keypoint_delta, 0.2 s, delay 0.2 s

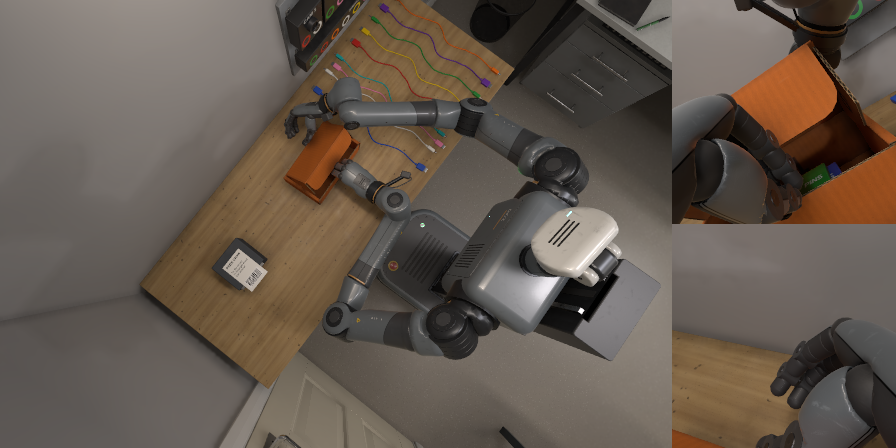R -115 1165 362, -28 73 -62, -84 13 53, 33, tips 16 20 124, 26 70 124, 6 70 125, -15 70 121. L 28 1155 264, -37 86 35, 74 50 -45, 0, tips 17 -41 123, 24 -53 124, 6 -49 124, -13 -52 121. Base. Camera 2068, 0 100 8, 100 0 0

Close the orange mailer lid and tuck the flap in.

R545441467493501502501500499t500502500i500500501m500500500 L500500500503503498497498502t500498499i500501500m500499500r500500500 B500500500
